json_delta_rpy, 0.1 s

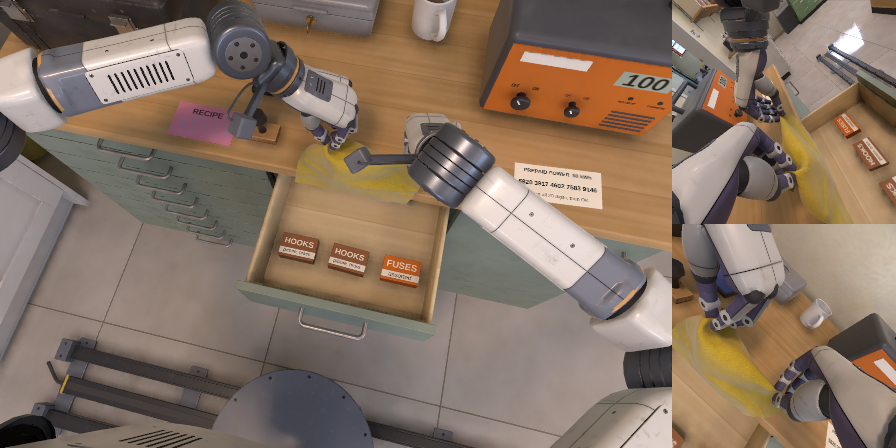R 566 -144 258, 0 -1 -100, 98 19 0, 0, tips 17 43 124, 21 58 124, 3 49 126, -13 48 122, -28 50 109. L 572 -11 275, 4 0 -100, -9 100 -1, 0, tips 15 -37 125, 22 -50 125, 4 -49 126, -13 -47 122, -28 -49 109. Base. Camera 225 -125 890, 32 11 -94, 23 -97 -4

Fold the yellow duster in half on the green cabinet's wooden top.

{"right": {"position": {"x": 14.3, "y": 0.4, "z": -7.6}, "grip": 0.01}, "left": {"position": {"x": 15.1, "y": -0.1, "z": -8.7}, "rotation": {"roll": 0.4, "pitch": -1.3, "yaw": 0.0}}}
